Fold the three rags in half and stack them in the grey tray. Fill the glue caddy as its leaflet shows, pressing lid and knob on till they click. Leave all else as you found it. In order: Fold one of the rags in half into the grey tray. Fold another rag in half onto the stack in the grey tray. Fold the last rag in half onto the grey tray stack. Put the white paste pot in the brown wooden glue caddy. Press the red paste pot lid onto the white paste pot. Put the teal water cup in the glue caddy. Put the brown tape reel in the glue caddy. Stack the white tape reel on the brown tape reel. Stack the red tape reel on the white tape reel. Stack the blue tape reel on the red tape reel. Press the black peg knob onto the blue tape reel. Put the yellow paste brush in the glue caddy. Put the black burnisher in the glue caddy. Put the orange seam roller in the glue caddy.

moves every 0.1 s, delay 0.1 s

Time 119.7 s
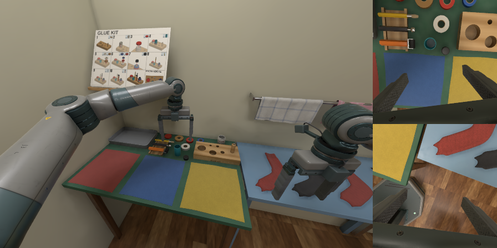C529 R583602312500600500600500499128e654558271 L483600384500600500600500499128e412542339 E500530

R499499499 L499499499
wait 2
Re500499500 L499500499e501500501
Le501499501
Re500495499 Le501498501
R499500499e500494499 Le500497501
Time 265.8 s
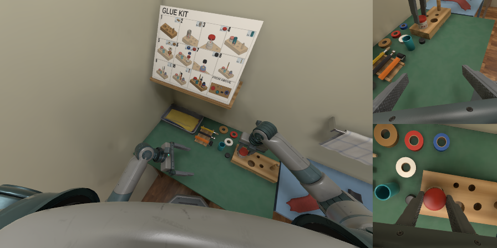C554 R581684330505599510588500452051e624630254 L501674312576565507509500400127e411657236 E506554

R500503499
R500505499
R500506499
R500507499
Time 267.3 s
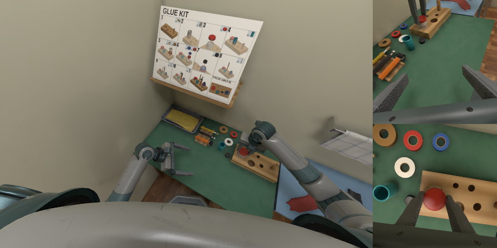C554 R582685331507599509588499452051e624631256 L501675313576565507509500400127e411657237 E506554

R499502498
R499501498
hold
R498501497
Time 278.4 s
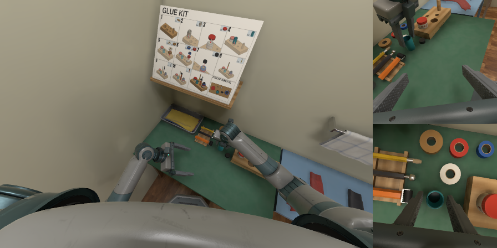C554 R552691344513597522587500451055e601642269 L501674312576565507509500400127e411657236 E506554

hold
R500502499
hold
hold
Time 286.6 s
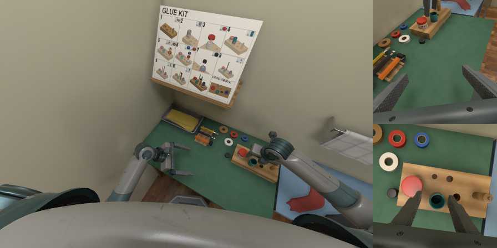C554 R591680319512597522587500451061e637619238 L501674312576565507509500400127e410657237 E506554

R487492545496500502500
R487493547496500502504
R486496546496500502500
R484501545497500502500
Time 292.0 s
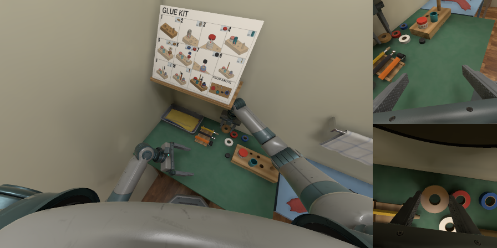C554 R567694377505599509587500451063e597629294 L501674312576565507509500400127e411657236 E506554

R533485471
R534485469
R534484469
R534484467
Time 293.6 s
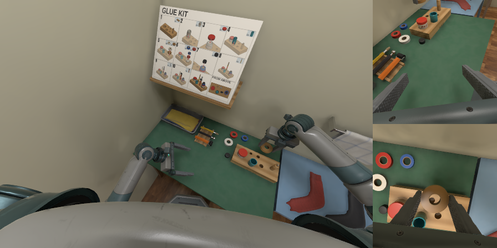C554 R611673330505599509587500451063e642611248 L501674312576565507509500400127e410657236 E506554

R513497461
R513498461
R512498463
R511500466
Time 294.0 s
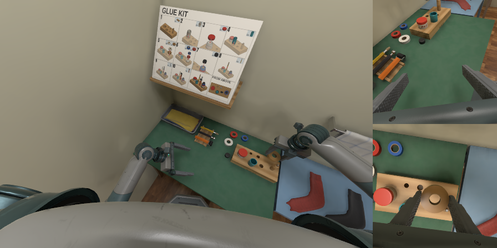C554 R616673317505599509587500451063e649602236 L501674312576565507509500400127e410657237 E506554

R508502474
R506504482
R503505490
R502504494
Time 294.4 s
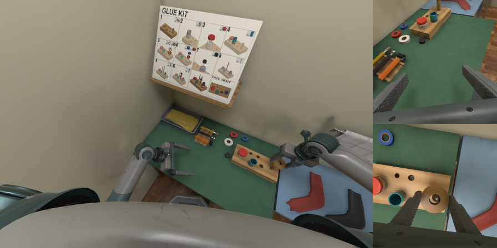C554 R619674308505599509587500451063e653593228 L501674312576565507509500400127e410657237 E506554

hold
hold
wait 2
R499501499
R499504499
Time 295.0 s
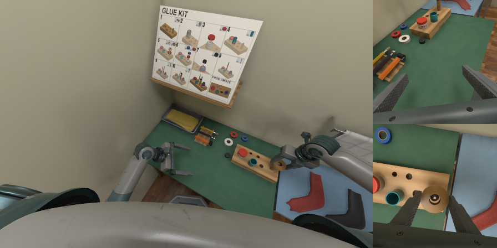C554 R620675307505599509587500451063e653592227 L501674312576565507509500400127e410657237 E506554

R499507499
R499507499
R499507499
R499507498
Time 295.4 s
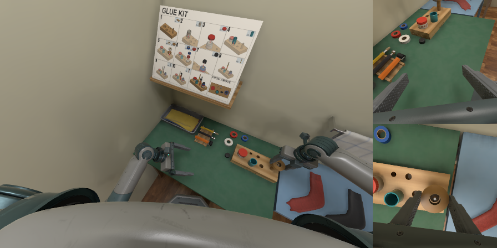C554 R620677307505599509587500451063e652594226 L501674312576565507509500400127e410657237 E506554

R499507499
R499507499
R499510499
R499514499
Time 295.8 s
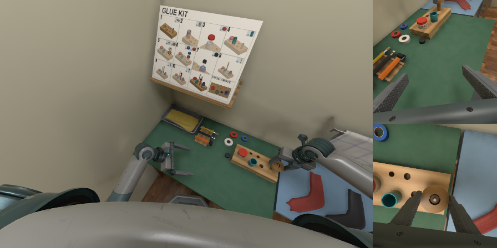C554 R620680307505599509587500451063e652595226 L501674312576565507509500400127e410657237 E506554

R499518499
R499519500
R499518499
R499516499
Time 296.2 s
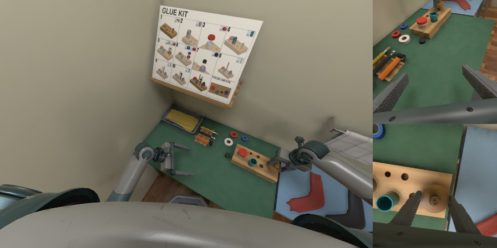C554 R620686307505599509587500451063e650599226 L501674312576565507509500400127e410657237 E506554

R499512499
R499509500
hold
hold
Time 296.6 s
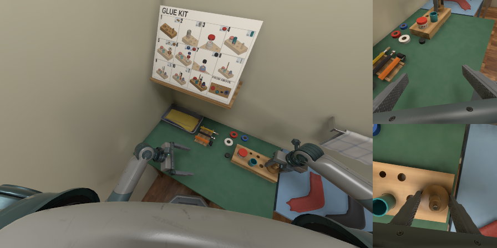C554 R620691307505599509587500451063e648603226 L501674312576565507509500400127e410657237 E506554

R499499499
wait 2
R499499499500500500510
R500499499500500500509
hold
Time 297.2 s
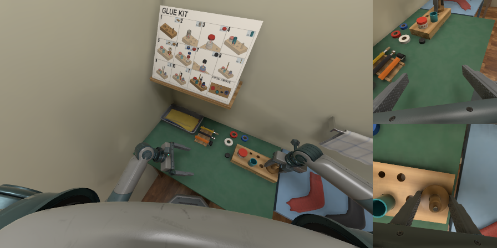C554 R620692307505599509587500451063e648603226 L501674312576565507509500400127e410657237 E506554

hold
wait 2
R499495500
R499491500
R500484503501499499500
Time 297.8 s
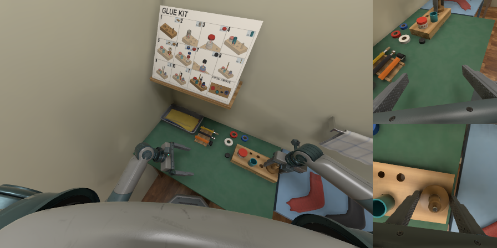C554 R620692307505599509587500451072e648603226 L501674312576565507509500400127e410657237 E506554

R500480507
R499478517500497500500
R498479526500495500500
R496481533500494500500
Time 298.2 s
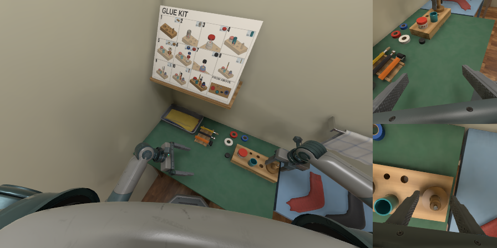C554 R620686310505599510588500452072e649601227 L501674312576565507509500400127e410657237 E506554

R492483536500493500500
R482488536500493500500
R471493536500493500497
R463497535500493500497
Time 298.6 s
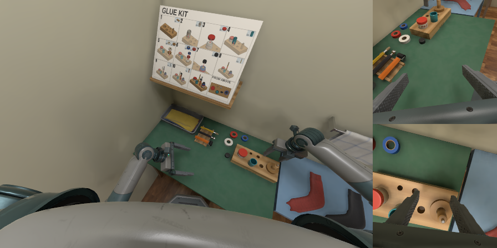C554 R618681322504599510591500460072e647605237 L501674312576565507509500400127e410657237 E506554

R458499536501492500500
R456500536501492500500
R455501535500492500500
R455501534500493499500
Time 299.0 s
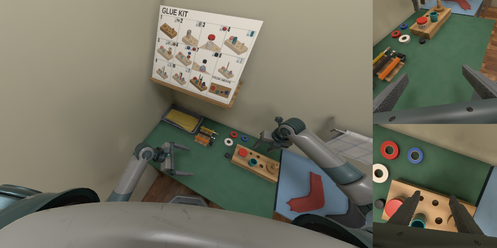C554 R605681334503599510595500468069e639615250 L501674312576565507509500400127e410657237 E506554

R455503532500493499500
R455507528501494500500
R456511522501494500500
R456514518501495500500
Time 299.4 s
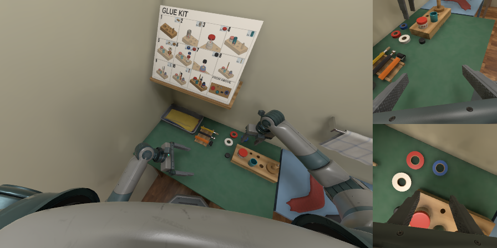C554 R590682346503599510597500476069e628623264 L501674312576565507509500400127e410657236 E506554

R457516516500495500500
R459517514500495500500
R464518512500496500500
R474518508501497500500
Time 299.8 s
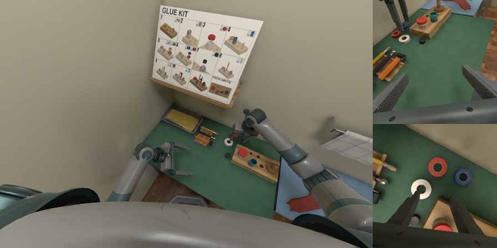C554 R576688352502599510598500482069e618628273 L501674312576565507509500400127e411657236 E506554

R483518504
R490516501
R494513499
R497507499
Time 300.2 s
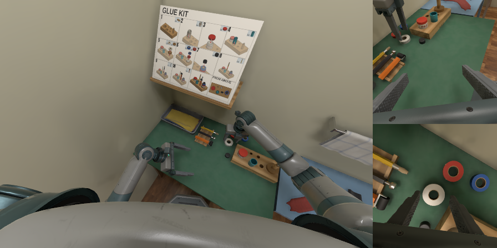C554 R569693354502599510599500485069e612632275 L501674312576565507509500400127e411657236 E506554

hold
hold
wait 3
R500499500
hold
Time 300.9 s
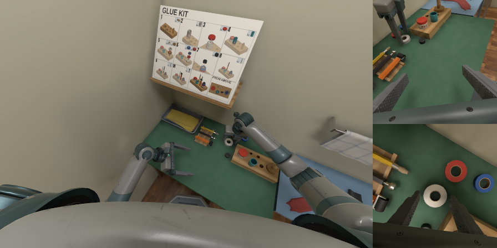C554 R568696354502599511599500485069e611632275 L501674312576565507509500400127e411657236 E506554

hold
R500502500
R500506500
R500509500
R500509500
